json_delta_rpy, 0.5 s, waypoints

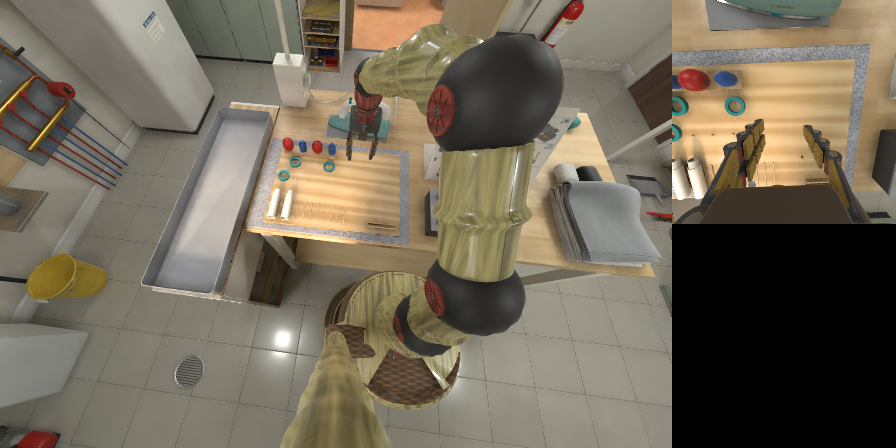R 587 140 144, -1 -1 -100, -5 -100 1, 63. Base. Camera 35 197 796, 38 2 -92, 6 -100 0

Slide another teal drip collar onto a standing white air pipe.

{"arm": {"position": {"x": 33.2, "y": 119.5, "z": -72.9}, "rotation": {"roll": 0.6, "pitch": -0.3, "yaw": 0.0}}}
